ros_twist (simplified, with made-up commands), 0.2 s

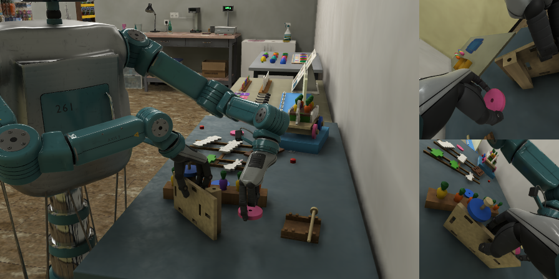R 427 117 948, 3 0 -100, 22 98 1, 19, tips 15 29 125, 24 63 125, 7 63 125. L 571 168 927, 0 0 -100, -33 94 0, 36, tips 15 -13 124, 15 -82 125, 6 -45 64. Base. Camera 1097 -558 1403, -64 70 -32, 74 67 0

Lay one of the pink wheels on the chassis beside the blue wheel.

right_twist: {linear: {x: 0.000, y: 0.000, z: 0.000}, angular: {x: 0.00, y: 0.00, z: 0.00}}
right_gripper: {position: 0.019}
right_thumb: {thumb_x: 0.000, thumb_y: 0.000, thumb_z: 0.000}
right_index: {index_x: 0.000, index_y: 0.000, index_z: 0.000}
right_middle: {middle_x: 0.000, middle_y: 0.000, middle_z: 0.000}
left_twist: {linear: {x: -0.056, y: -0.028, z: 0.215}, angular: {x: 0.01, y: -0.02, z: -0.15}}
left_gripper: {position: 0.021}
left_thumb: {thumb_x: 0.000, thumb_y: 0.005, thumb_z: 0.002}
left_index: {index_x: -0.001, index_y: -0.007, index_z: 0.001}
left_middle: {middle_x: 0.000, middle_y: 0.001, middle_z: 0.006}
cmd_vel: {linear: {x: 0.000, y: 0.000}, angular: {z: 0.00}}
